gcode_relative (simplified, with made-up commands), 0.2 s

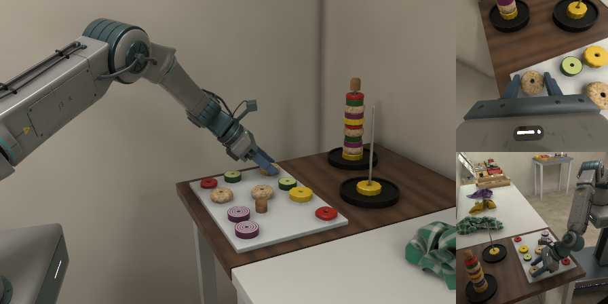R 622 496 33, 70 -7 -71, -8 -100 1, 50. Camera 395 -552 494, 11 93 -36, 99 -14 -6

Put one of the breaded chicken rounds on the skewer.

G91 G1 X0.7 Y-0.9 Z8.2 A0.0 B0.0 C0.0 S48.0
